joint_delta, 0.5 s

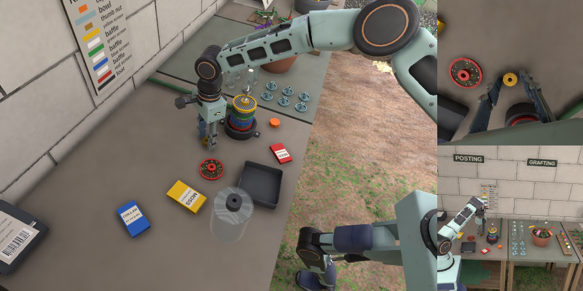R joints 38 65 33 67 -36 58 -50, 619 -220 27, 0 0 -100, 75 -67 0, 48. Torso joints 312. Base. Camera 468 301 666, 13 -62 -78, -95 -30 8

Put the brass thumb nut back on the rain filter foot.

R500501499502499496501475 B500500500
